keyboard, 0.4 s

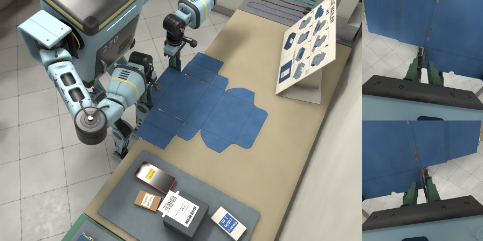R -163 1015 777, 0 100 0, -51 0 -86, 25. L -44 1015 979, -1 100 1, -51 0 -86, 25. Base. Camera 1072, -2 84 54, 100 2 0

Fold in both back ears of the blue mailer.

R> d63 r4 s40 i1 z14 L> d66 r4 s35 k1 z14
